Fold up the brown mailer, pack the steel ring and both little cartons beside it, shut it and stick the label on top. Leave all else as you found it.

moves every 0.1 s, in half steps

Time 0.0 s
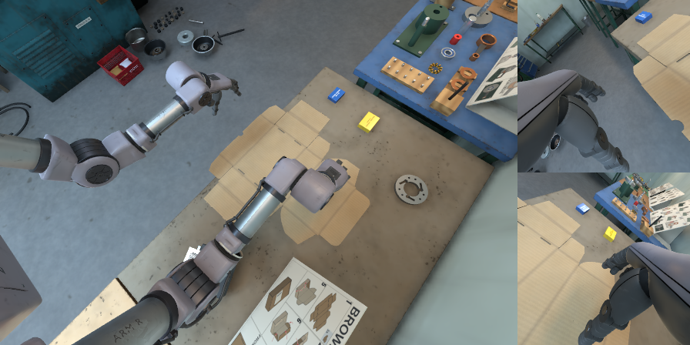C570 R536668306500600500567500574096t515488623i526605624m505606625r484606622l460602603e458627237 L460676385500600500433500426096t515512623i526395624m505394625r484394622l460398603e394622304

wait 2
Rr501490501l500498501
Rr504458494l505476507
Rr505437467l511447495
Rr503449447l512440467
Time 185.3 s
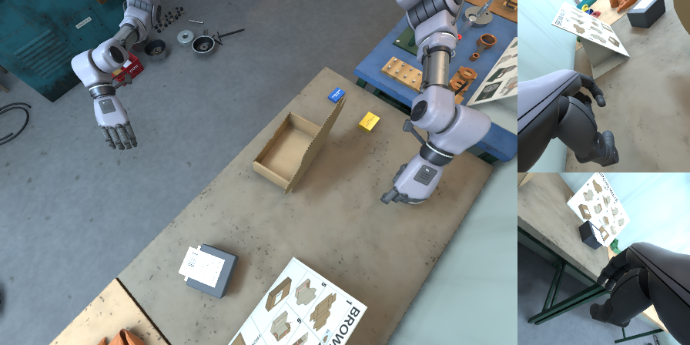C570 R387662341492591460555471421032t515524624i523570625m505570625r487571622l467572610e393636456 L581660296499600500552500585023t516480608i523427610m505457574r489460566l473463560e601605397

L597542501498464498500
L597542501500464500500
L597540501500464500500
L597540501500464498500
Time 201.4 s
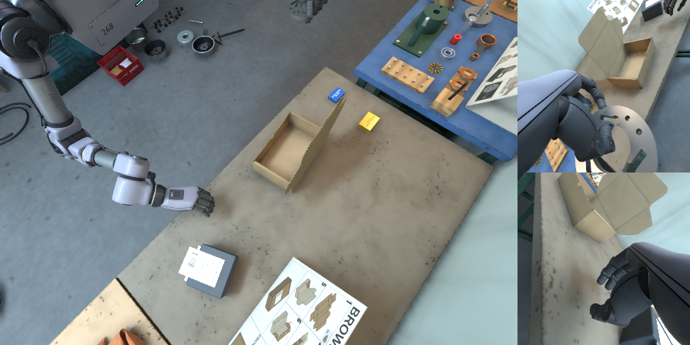C570 R444687293533591477593471521032t515524624i523570625m505570625r487571622l467572610e339662340 L529632430500600500475500597009t516470609i522435610m505455563r488458556l472460551e482576523

Le500516502
Le500516502
Re502500500 L500502502e499552504
L497508496e503646496
L496510482
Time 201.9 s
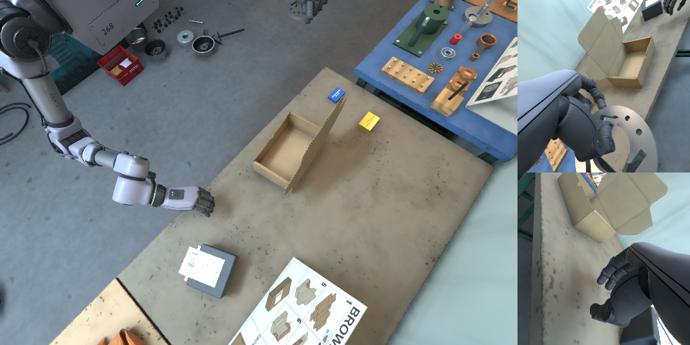C570 R444688293533591477593471521032t515524624i523570625m505570625r487571622l467572610e339662340 L529633429500600500475500597009t516470609i522435610m505455563r488458556l472460551e482590523

L495510474
L495512476
L493518475
L491526465
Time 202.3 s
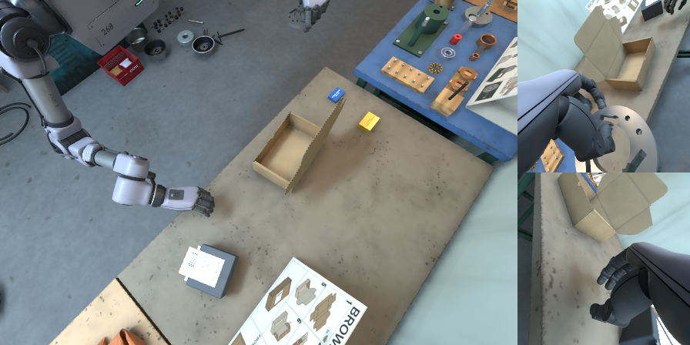C570 R444688293533591477593471521032t515524624i523570625m505570625r487571622l467572610e339662341 L528636424500600500475500597009t516470609i522435610m505455563r488458556l472460551e483620511

L494528456500502500500
L500528454500504500500
L504528455502506500500
L504528451502506500500
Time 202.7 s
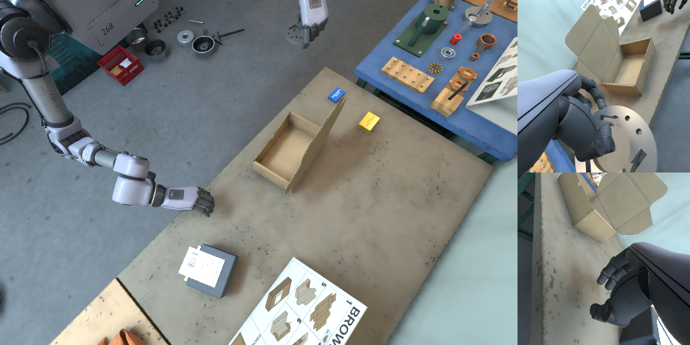C570 R444688293533591477593471521032t515524624i523570625m505570625r487571622l467572610e339662341 L528643414500600499478501597009t516470609i522435610m505455563r488458556l472460551e482642488

L501534435502508500500
L497544414502514500500
L493546400502520500500
L490542396502522500500
